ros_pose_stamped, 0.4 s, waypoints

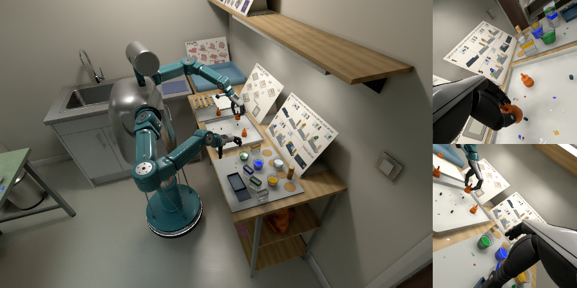R 402 -345 1072, 19 7 -98, 92 33 21, 96, tips 15 -12 123, 21 106 124, 4 106 125. L 585 42 1002, 0 0 -100, -70 71 0, 20, tips 16 -28 124, 20 -63 126, 4 -63 125. Base. Camera 169 -1118 1832, 16 73 -66, 96 -27 -6
right_pose: {position: {x: 0.4024, y: -0.3446, z: 1.0721}, orientation: {x: 0.572, y: 0.813, z: 0.085, w: 0.059}}
right_gripper: {position: 0.0960}
right_thumb: {thumb_x: 0.0150, thumb_y: -0.0120, thumb_z: 0.1231}
right_index: {index_x: 0.0212, index_y: 0.1056, index_z: 0.1243}
right_middle: {middle_x: 0.0041, middle_y: 0.1063, middle_z: 0.1253}
left_pose: {position: {x: 0.5850, y: 0.0423, z: 1.0015}, orientation: {x: -0.381, y: 0.925, z: -0.001, w: 0.000}}
left_gripper: {position: 0.0198}
left_thumb: {thumb_x: 0.0155, thumb_y: -0.0281, thumb_z: 0.1242}
left_index: {index_x: 0.0204, index_y: -0.0627, index_z: 0.1256}
left_middle: {middle_x: 0.0039, middle_y: -0.0633, middle_z: 0.1251}
base: {forward: 0.0000, left: 0.0000, turn_left: 0.000}

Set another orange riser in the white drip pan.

right_pose: {position: {x: 0.4024, y: -0.3442, z: 1.0721}, orientation: {x: 0.572, y: 0.813, z: 0.085, w: 0.059}}
left_pose: {position: {x: 0.5858, y: 0.0430, z: 0.9689}, orientation: {x: -0.381, y: 0.924, z: -0.005, w: -0.010}}
left_gripper: {position: 0.0048}
left_thumb: {thumb_x: 0.0175, thumb_y: -0.0489, thumb_z: 0.1179}
left_index: {index_x: 0.0198, index_y: -0.0472, index_z: 0.1204}
left_middle: {middle_x: 0.0039, middle_y: -0.0573, middle_z: 0.1229}
base: {forward: -0.0001, left: 0.0002, turn_left: 0.000}
